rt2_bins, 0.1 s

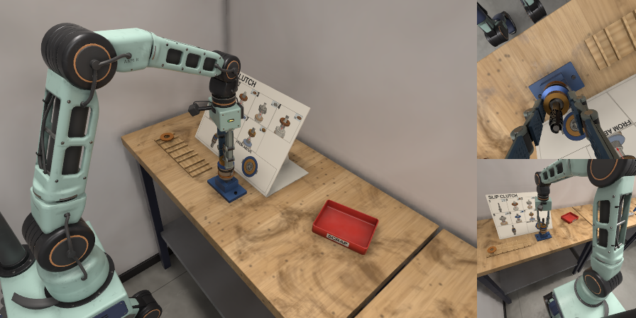R 499 82 126, 0 0 -100, 25 97 0, 39. Base. Camera 63 -564 722, 47 63 -61, 80 -60 0

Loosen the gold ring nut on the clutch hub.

0 128 128 128 128 128 162 215 128 128 128
